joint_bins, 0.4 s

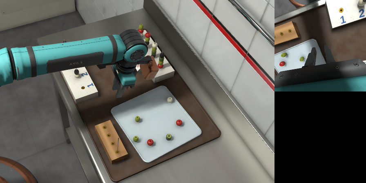R joints 20 6 91 1 94 1, 640 -203 87, -20 8 -98, 35 94 1, 26. Camera 109 -810 1132, 44 42 -79, 74 -67 5

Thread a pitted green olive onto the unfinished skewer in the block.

146 140 120 118 121 84 61
